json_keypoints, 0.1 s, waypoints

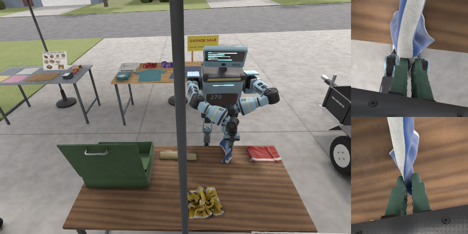R 519 16 173, 5 -1 -100, 4 100 -1, 9. L 344 23 175, 1 -1 -100, -10 -99 1, 7. Base. Camera 1727 -293 1265, -83 -6 -56, -4 100 -5
{"right": {"points": [512.8, 17.4, 292.6, 518.2, 2.0, 172.9, 519.5, 30.8, 172.7]}, "left": {"points": [342.5, 24.0, 294.8, 342.3, 9.6, 174.9, 345.1, 36.8, 174.7]}, "base": [0.0, 0.0, 0.000]}

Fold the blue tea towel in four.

{"right": {"points": [515.0, 15.0, 304.0, 520.5, 2.0, 184.1, 521.3, 27.2, 184.1]}, "left": {"points": [345.2, 30.4, 306.2, 344.9, 16.2, 186.4, 347.5, 40.9, 186.1]}, "base": [0.7, 0.5, 0.000]}
